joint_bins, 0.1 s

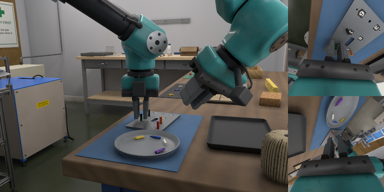R joints -5 50 72 25 66 -61, 704 -113 104, -12 67 -73, -79 38 48, 14. L joints -17 60 71 -23 58 63, 756 63 29, 0 1 -100, 53 -85 -1, 13. Camera 249 -349 224, 77 60 -22, 62 -79 -2

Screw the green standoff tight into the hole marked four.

128 128 128 128 128 128 37 128 128 128 128 129 169 35
